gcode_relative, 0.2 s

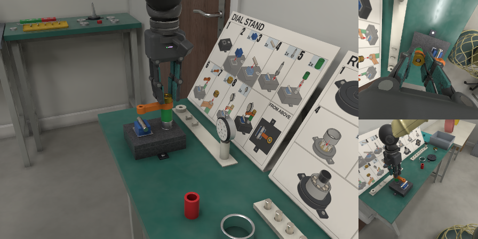R 753 -57 136, 0 1 -100, -100 8 0, 26. Camera 450 -730 460, 39 79 -48, 89 -45 -1

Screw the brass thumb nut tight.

G91 G1 X-0.4 Y-0.3 Z0.3 A0.0 B-0.3 C-8.9 S38.1
